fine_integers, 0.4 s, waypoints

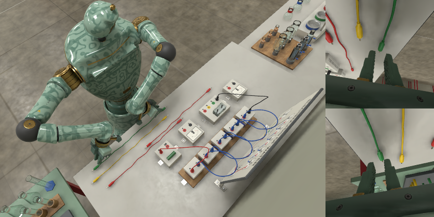R 424 -380 834, 1 -57 -82, 100 -1 2, 18. L 425 36 833, 1 59 -81, -100 1 -1, 18. Base. Camera 968 -283 1854, -44 28 -85, 68 73 -11
42371,-38035,83357,18831,18631,-5653,1831,42476,3581,83261,-18420,18661,5985,1831,0,0,0

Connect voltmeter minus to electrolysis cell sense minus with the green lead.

42628,-41002,79516,18576,18745,-5776,1831,42200,6272,79318,-18467,18555,5987,1831,-2,-6,2
